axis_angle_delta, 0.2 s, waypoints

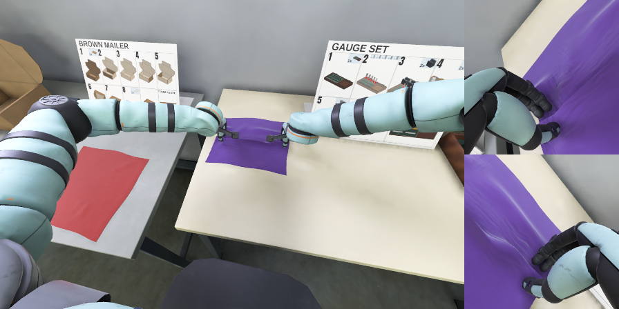R 588 -67 13, 2 0 -100, 100 6 2, 18, tips 13 26 104, 17 56 105, 3 57 105. L 576 156 12, 2 0 -100, -100 -6 -2, 16, tips 13 -26 103, 18 -54 104, 4 -56 104. Base. Head 11 46. Camera 139 17 514, 58 14 -80, 20 -98 -3

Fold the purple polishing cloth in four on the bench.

right position: 0.0 0.0 -0.3; rotation: -0.11 0.99 -0.09 0.1; gripper: 2.8; thumb: 0.0 -0.9 0.1; index: 0.0 0.1 0.0; middle: 0.0 0.1 0.0
left position: 0.0 0.0 -0.1; rotation: -0.02 0.94 -0.33 0.2; gripper: 3.1; thumb: -0.1 1.0 0.2; index: 0.0 -0.7 0.1; middle: 0.0 -0.4 0.1
base: 0.0 0.0 0.0
